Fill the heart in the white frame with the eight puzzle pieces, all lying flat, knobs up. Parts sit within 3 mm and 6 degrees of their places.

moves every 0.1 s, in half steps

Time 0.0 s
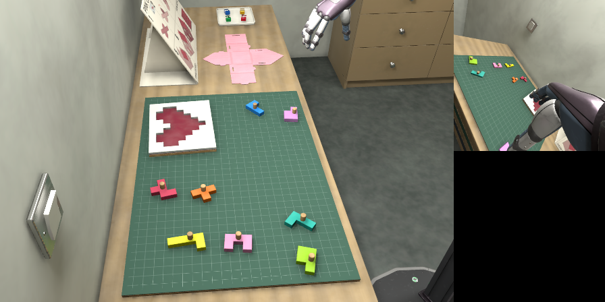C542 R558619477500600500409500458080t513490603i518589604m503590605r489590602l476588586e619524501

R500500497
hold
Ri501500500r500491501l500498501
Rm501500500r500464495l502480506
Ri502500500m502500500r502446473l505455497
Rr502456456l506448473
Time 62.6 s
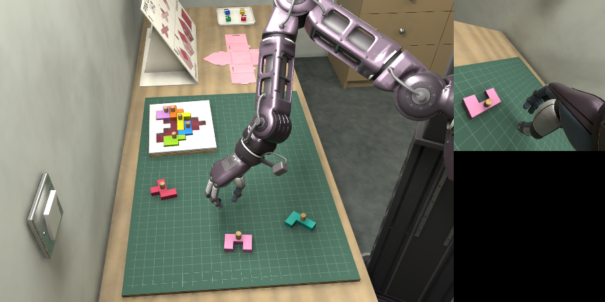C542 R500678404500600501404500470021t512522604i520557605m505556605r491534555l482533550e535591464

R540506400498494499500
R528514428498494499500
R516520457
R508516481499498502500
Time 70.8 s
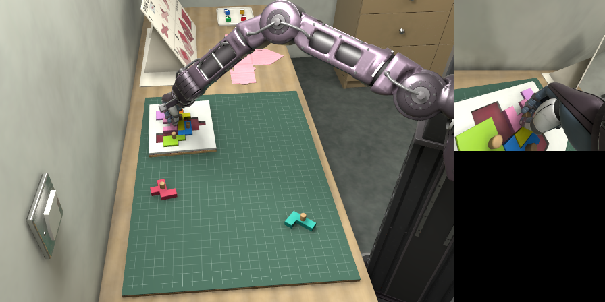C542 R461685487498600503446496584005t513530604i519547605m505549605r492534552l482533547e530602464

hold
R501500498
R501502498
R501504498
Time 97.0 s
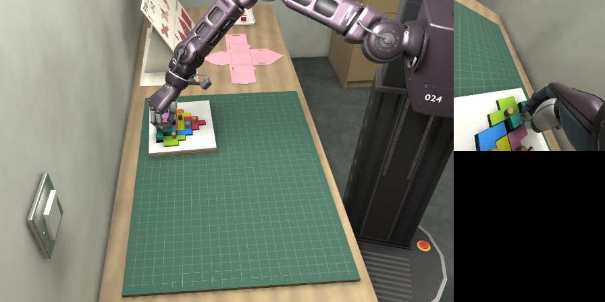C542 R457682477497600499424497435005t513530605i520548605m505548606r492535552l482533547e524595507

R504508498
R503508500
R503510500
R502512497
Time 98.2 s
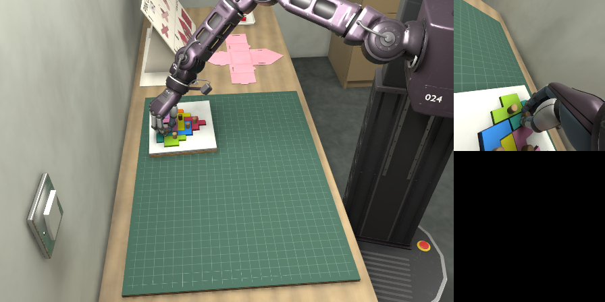C542 R457686477497600499424497435005t512530605i520548605m505548606r492535552l482533547e523598508

Rt500499500i500501500m500501500
Rt500497500i500503500m500503500
R503494500t500495500i500505500m500505500
R503490500t500490500i500510500m500510499r500500501l500500501
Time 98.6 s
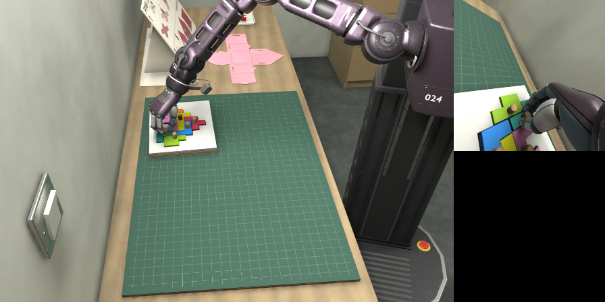C542 R457685477497600499424497435010t512528605i520550605m505551607r492535552l482533547e523598508

R501476498501498498500t500492500i500506500m500507499r500500502
R501466498t500496500m500504499l501499502
R501462498501500496500r500500502l500500501
R502470497t500501500m500499500l500500501
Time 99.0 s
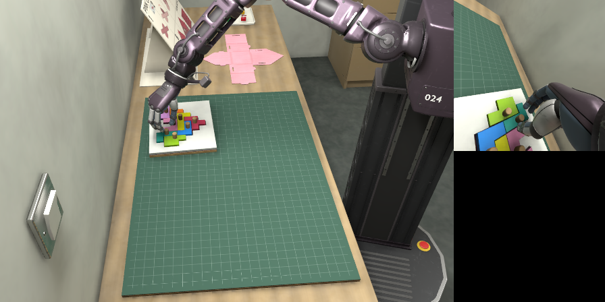C542 R458680477498600500425499434023t512521605i520557605m506558606r492534554l482533549e524593506

R501482498l500500501
R501492498501500498500r500499501
hold
hold
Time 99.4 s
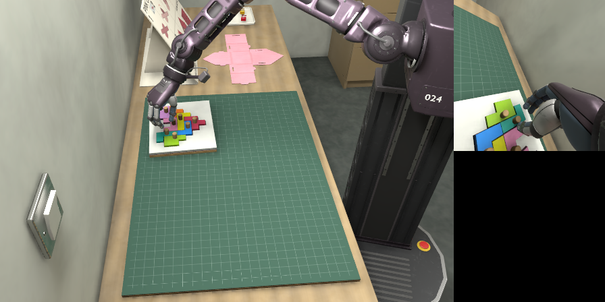C542 R457677477500600500425500434022t512522605i520557605m505557606r492534555l482533550e524591505

hold
R509486507t500490500i500511500m500511500
R517470521t500489500
R529450541e534466534
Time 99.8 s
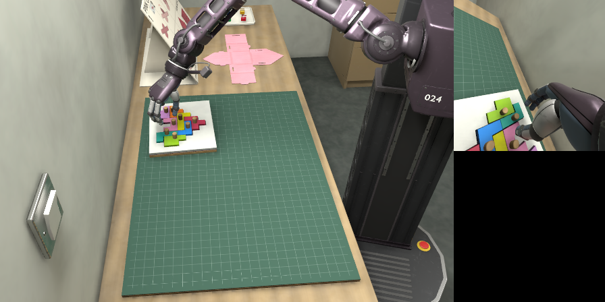C542 R459674480500600500425500434040t512513605i520566606m506566606r492533555l482533550e526589506

R541440555t500495499e545458543
R545436563e552454543
R543440562i500501500e550458534
R534452547e540468524
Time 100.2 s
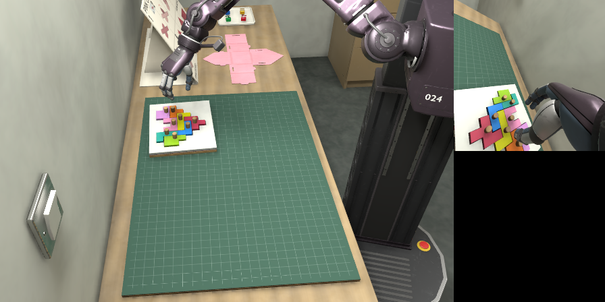C542 R468662493499600500425500434044t512510604i520568606m506568606r492533555l482533550e536580515

R524466531e527480514
R513482515e512490507
Re502498501
hold
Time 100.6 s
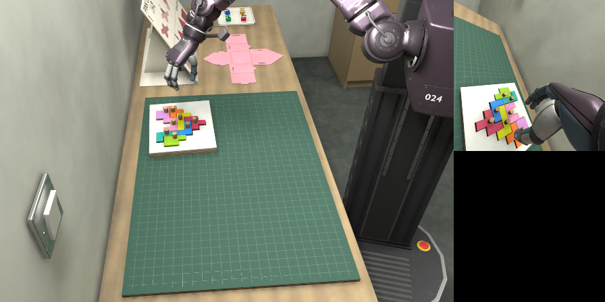C542 R470659496500600500425500434045t512510604i520568606m506568606r492533555l482533550e540577517

hold
hold
hold
hold
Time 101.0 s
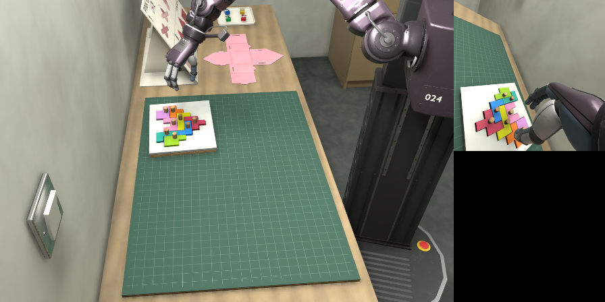C542 R470659496500600500425500434045t512510604i520568606m506568606r492533555l482533550e540577517

hold
hold
hold
hold
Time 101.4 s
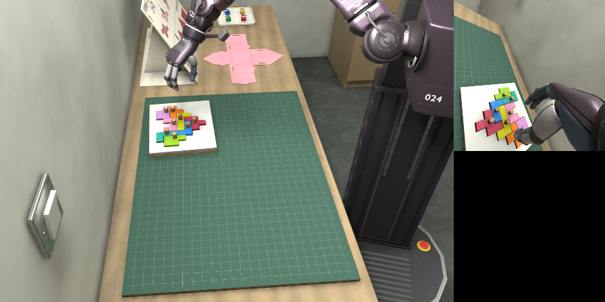C542 R470659496500600500425500434045t512510604i520568606m506568606r492533555l482533550e540577517

done
